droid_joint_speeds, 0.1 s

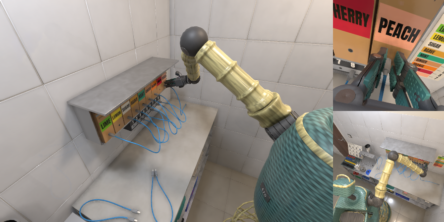R joints 129 15 -62 110 -44 69 -129, 621 -829 380, 87 -33 -37, -36 -93 0, 16. Torso joints 782. Base. Camera 502 318 919, 10 -81 -57, -99 -10 -2

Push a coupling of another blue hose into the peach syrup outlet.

[0.00, 0.00, 0.00, 0.00, 0.00, 0.00, 0.00, 1.00, 0.000, 0.000, 0.000, 0.00]
